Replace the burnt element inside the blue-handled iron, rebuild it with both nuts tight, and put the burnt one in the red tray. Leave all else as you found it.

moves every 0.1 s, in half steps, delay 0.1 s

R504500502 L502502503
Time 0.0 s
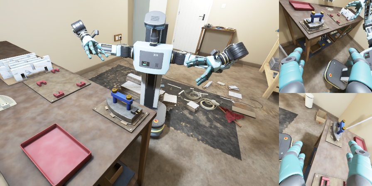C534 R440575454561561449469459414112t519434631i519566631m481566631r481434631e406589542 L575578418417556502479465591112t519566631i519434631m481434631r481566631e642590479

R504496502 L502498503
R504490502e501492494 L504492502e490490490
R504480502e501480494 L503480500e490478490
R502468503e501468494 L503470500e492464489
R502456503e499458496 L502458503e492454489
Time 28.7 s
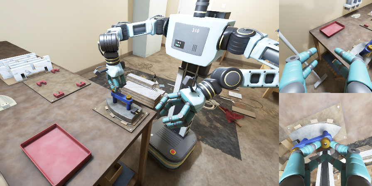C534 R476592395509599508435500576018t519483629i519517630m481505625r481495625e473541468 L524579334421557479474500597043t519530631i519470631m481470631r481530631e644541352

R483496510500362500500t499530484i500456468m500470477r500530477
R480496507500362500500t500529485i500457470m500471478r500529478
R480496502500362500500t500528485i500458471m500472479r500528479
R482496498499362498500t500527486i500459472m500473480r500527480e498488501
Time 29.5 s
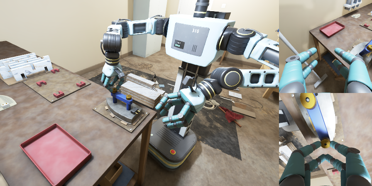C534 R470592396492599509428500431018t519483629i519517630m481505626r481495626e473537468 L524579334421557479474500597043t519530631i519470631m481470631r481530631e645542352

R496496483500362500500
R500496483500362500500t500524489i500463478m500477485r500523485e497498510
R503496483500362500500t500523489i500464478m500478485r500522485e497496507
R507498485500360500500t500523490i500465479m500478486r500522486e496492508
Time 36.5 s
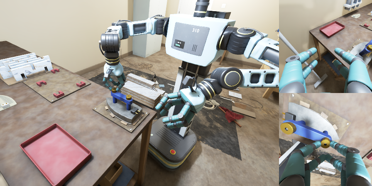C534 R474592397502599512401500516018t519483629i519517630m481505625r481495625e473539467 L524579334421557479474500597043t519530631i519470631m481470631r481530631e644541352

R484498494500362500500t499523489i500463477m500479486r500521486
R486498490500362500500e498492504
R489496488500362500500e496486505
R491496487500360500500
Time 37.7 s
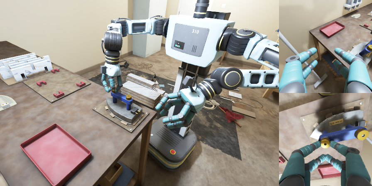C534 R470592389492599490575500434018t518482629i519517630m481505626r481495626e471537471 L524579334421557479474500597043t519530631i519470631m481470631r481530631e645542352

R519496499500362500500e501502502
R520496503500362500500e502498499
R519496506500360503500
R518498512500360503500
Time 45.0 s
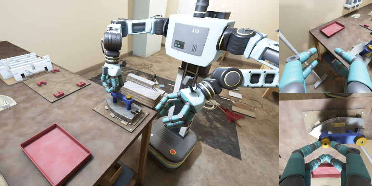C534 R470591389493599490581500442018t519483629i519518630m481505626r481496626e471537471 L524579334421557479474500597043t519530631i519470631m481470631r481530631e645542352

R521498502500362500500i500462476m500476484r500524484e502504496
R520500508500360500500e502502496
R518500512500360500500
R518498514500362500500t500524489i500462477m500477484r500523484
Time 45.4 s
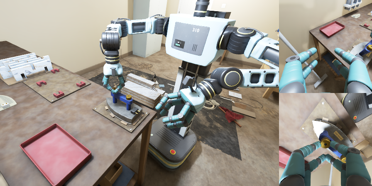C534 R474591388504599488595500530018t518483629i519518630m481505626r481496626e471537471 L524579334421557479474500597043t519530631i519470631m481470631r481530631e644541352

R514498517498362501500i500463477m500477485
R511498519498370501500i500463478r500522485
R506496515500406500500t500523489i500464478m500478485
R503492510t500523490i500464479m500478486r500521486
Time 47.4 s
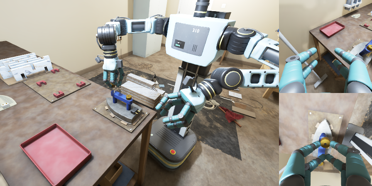C534 R474587394511599495544500590020t519482630i519518630m481507627r481494627e469536476 L525579334421557479474500597043t519530631i519470631m481470631r481530631e644541352

R445506564500626500500i501479491m500492496e484496570
R448516564500626500500i501479491e488502570
R451530565500626500500i501479491m500492496e492510565
R452542567499626498500e495512562
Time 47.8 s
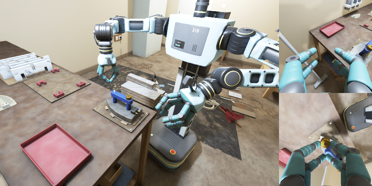C534 R464587404504599488593501537019t519482630i519518630m481506627r481495627e466536489 L524579334421557479474500597043t519530631i519470631m481470631r481530631e644541352

R454550567499626498500e498514556
R456556566502626499500e500516549
R463568561502628499500e502520538
R468582555502626499500e503524525
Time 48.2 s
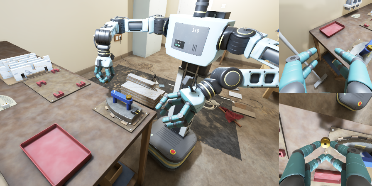C534 R455596417495599488589500455019t519482630i519518630m481506627r481495627e466538500 L524579334421557479474500597043t519530631i519470631m481470631r481530631e644541352

R477594546500616500500i501479491r500509496
R484596539500600500500i501479491
R493580525500568500500i501479491
R497560512500538500500i501479491
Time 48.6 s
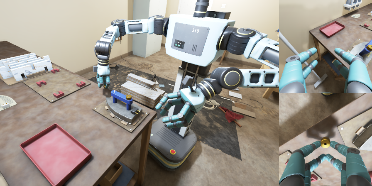C534 R450611425489599495539500408019t519482630i519518630m481506627r481495627e466543503 L524579334421557479474500597043t519530631i519470631m481470631r481530631e644542352

R501540504i502479491
R501526502i502479491
Rt500511496i502483493m500495497r500505497
Rt500506498i502489496m500501500r500499500
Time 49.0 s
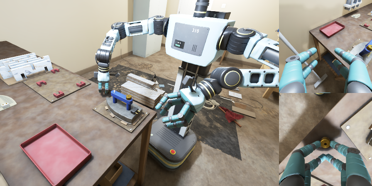C534 R449620427489599497523500403019t519482630i519518630m481506627r481495627e467546502 L524579334421557479474500597043t519530631i519470631m481470631r481530631e644541352

Rt500505499i502491497m500503501r500497501
Ri502490497m500502501r500498501
Rt500508498i502488496m500499500r500501500
Ri502488496r500502499
Ri502488496
R501500502t499507498i502489496r500500499
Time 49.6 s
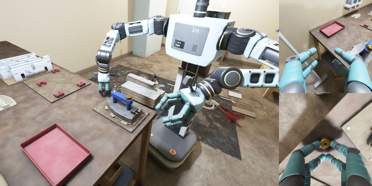C534 R449620427489599497523500403020t519482631i519518630m481508628r481493628e467547502 L524579334421557479474500597043t519530631i519470631m481470631r481530631e644541352

Rt499506498i502490496m500501500r500499500
Ri502490497r500498501
Ri502490497r500499501
Ri502489496m500499500r500501500
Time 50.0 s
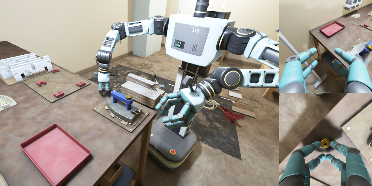C534 R449621427489599497523500403020t518482631i519518630m481509628r481492628e467547502 L524579334421557479474500597043t519530631i519470631m481470631r481530631e644541352

Ri502488496
Ri502489496
Rt500503499i501494498r500500499
Rt500501500i500501500m500501500r500499500
Rt500498500i500502500m500503500r500497500
Rt500496500i500504500m500505500r500495501
Rt500492500i500507500m500511501r500487502
Rt500494500m500512502r500486502
Rt501497500i500503500m500511502r500488502
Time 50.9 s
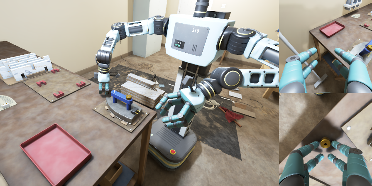C534 R449621427489599497523500403030t518477631i519523631m481513628r481487628e467547502 L524579334421557479474500597043t519530631i519470631m481470631r481530631e644542352

Rm500508502
Rr500496501
Rm500503501r500497501
R500492500
R500478500
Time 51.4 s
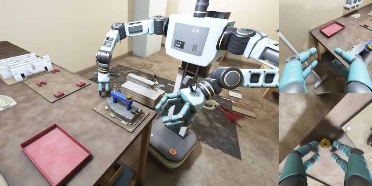C534 R449621427489599497523500403036t519474631i519526631m481525630r481475630e467547502 L524579334421557479474500597043t519530631i519470631m481470631r481530631e644541352

R503456500498514501500
R503430500500536500500
R506412498500566500500
R509404496500594500500e495468479
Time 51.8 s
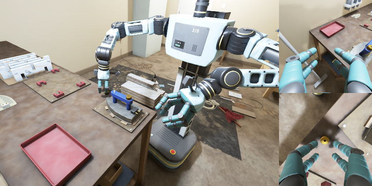C534 R449615427488599497516499401036t519474631i519526631m481525631r481474631e467545503 L524579334421557479474500597043t519530631i519470631m481470631r481530631e644541352

R520408486500614500500
R533418471502624499500
R552432453502626499500
R569442436502626499500
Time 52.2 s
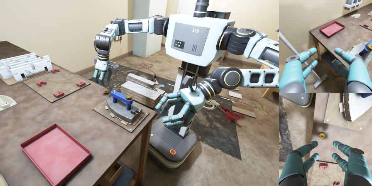C534 R452599425489599505456499410036t519474631i519526631m481525631r481474631e466540498 L524579334421557479474500597043t519530631i519470631m481470631r481530631e644542352

R581450425500626500500e512488407
R588452420500626500500e519486406
R589456419500626500500e524488407
R589462419500626500500e530494407
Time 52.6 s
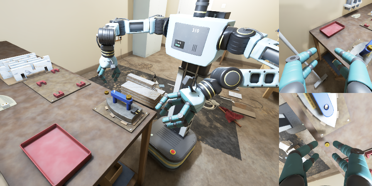C534 R465589412496599511407500465036t519474631i519526631m481525631r481474631e468538483 L524579334421557479474500597043t519530631i519470631m481470631r481530631e644541352

R592472415500626500500e535494411
R591486410498626501500e540498412
R592500409498624501500
R590510409498622501500
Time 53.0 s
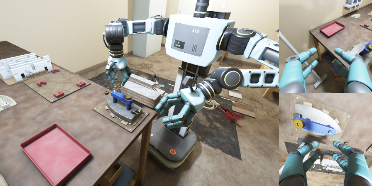C534 R481584397505599512407500538036t519474631i519526631m481525631r481474631e473537467 L524579334421557479474500597043t519530631i519470631m481470631r481530631e644542352

R576520424499602498500
R553534447497572500500
R529540475497540500500
R510536493
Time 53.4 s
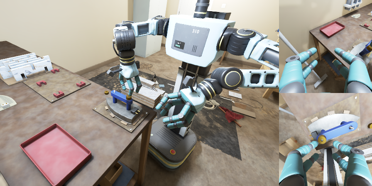C534 R494587383511599507447500585036t519474631i519526631m481525631r481474631e481539455 L525579334421557479474500597043t519530631i519470631m481470631r481530631e644542352

R503526500
hold
hold
hold
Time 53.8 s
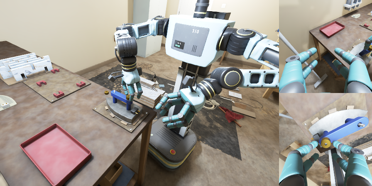C534 R496592381511599505454500589036t519474631i519526631m481525631r481474631e482542455 L524579334421557479474500597043t519530631i519470631m481470631r481530631e644542352

hold
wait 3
R499498506
hold
hold
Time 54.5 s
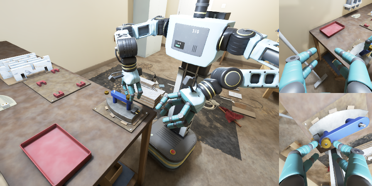C534 R496592381511599505453501589036t519474631i519526631m481525631r481474631e481542455 L524579334421557479474500597043t519530631i519470631m481470631r481530631e644542352

hold
R498500504t500505500i500495500m500495500r500506500
Rt500504499i500494499m500494499r500506499
R499500506500498500500t500517494i500474490m500474490r500526490
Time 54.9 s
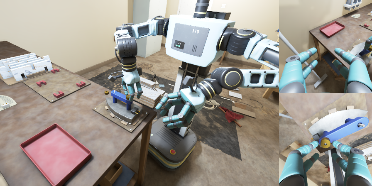C534 R495592382511599505453501589031t519476631i519524631m481523631r481477631e481542455 L524579334421557479474500597043t519530631i519470631m481470631r481530631e644542352

R499500506500496500500t500504500i500496500m500496500r500504500
R499498506500490500500t500496502i500504502m500500502r500501502
R499498506500482500500t500509498i500484495m500492498r500509498
R496498508500456500500t500526487i500462478m500467479r500533479
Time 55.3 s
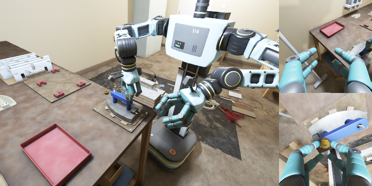C534 R495592382511599506450500587025t519479631i519520630m481514630r481486630e481542455 L524579334421557479474500597043t519530631i519470631m481470631r481530631e644542352

R494500512500426500500t500538475i500450456m500454457r500545457
R489498513500392500500m500463464r500537463e507486490
R485498513500370500500t499536477i500451456m500463464r500537464e506480491
R481496511500356500500
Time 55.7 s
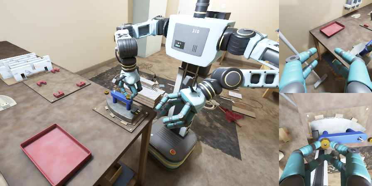C534 R494593383507599510417500555018t519483629i519516630m481505626r481496626e482541455 L525579334421557479474500597043t519530631i519470631m481470631r481530631e644542352

R479498508500352500500
R480498502500352500500
R480496500500352500500
R481496494500352500500e498486501
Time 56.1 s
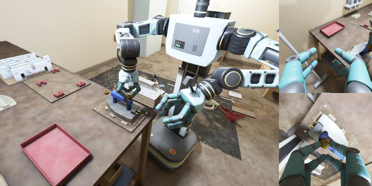C534 R490593384496599512404500472018t518483629i519516630m481505626r481496626e482539454 L525579334421557479474500597043t519530631i519470631m481470631r481530631e644541352

R484498492500350500500
R486498488499350498500
R490498485499350498500t501535478m500463465
R494496485500352500500e493494507
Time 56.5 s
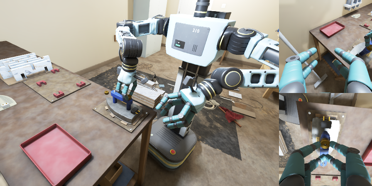C534 R488593382489599506452500412018t518483629i519516630m481505626r481496626e481537455 L525579334421557479474500597043t519530631i519470631m481470631r481530631e644541352

R498496484500352500500e493490507
R504498485500352500500
R510498486502350499500
R512498489500350500500
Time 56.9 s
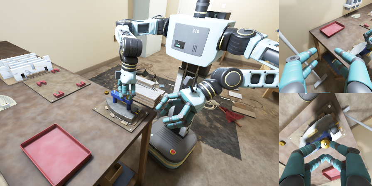C534 R488592378489599494547500412018t519483629i519516630m481504626r481496626e480536457 L525579334421557479474500597043t519530631i519470631m481470631r481530631e644542352

R516498491500350500500
R517496496500352500500e498504504
R519496499500352500500
R518498504500352500500
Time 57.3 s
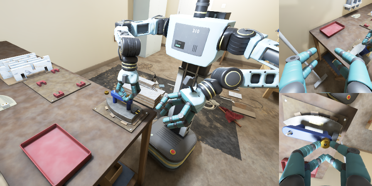C534 R490592376496599489596500470018t519483629i519517630m481504626r481496626e479538458 L525579334421557479474500597043t519530631i519470631m481470631r481530631e644542352

R519498509500350500500e504504495
R517496513500350500500e503500498
R514496517500350500500e505498494
R511496519500350500500e507500493
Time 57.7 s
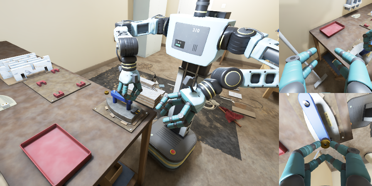C534 R494592376507599490583500555018t519483629i519516630m481504626r481496626e479538458 L525579334421557479474500597043t519530631i519470631m481470631r481530631e644541352

R508496521500360500500e510500486
R504496517500400500500
R503498510499448498500
Rt499534479r500537465
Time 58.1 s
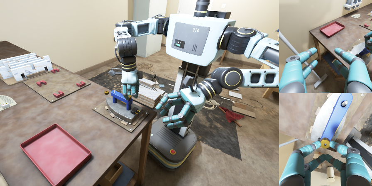C534 R496592379512599498517500598018t519483629i519516630m481504626r481496626e480538457 L524579334421557479474500597043t519530631i519470631m481470631r481530631e644541352

hold
R500496503t499531484i500455464m500468473r500533473
Rt500522490i500465478m500476483r500524483
R501498502500506500500t500508497i500487495m500491495r500509495
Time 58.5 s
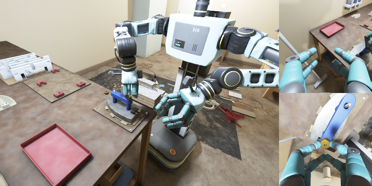C534 R496592379513599499510500600018t518482629i519516630m481505626r481495626e480538457 L524579334421557479474500597043t519530631i519470631m481470631r481530631e644541352

R500498500498516501500t500499500i500501500m500501500r500499500
R499498496498542501500t500497500i500503500m500503500r500497500
R497498492500568500500t500497500i500503500m500503500r500497500
R493498490500598500500e497494502
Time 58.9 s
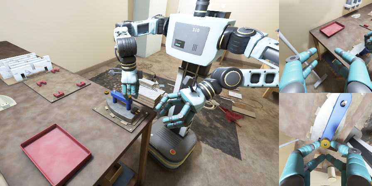C534 R496592379512599498519500598023t518480630i519519630m481507627r481493627e480538457 L524579334421557479474500597043t519530631i519470631m481470631r481530631e644541352

R490498490500620500500
R487498489500632500500t500502500m500503501r500497501
R485498493500638500500t500501500i500501500m500508502r500492502
R482500496500638500500
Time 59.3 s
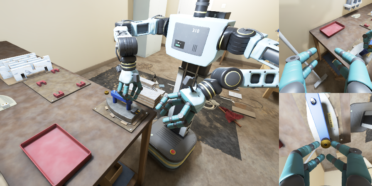C534 R494592376507599490581500559026t518479629i519521630m481510627r481490627e479538458 L524579334421557479474500597043t519530631i519470631m481470631r481530631e644541352

R482500498500638500500t500499501i500501500m500507502r500492502e502494496
R481500501500638500500t500498501i500502500m500507502r500493502e504494495
R482498506498638501500m500506502r500494502e504490492
R484498512498640501500t500498501i500501501m500505502r500495502e504494492
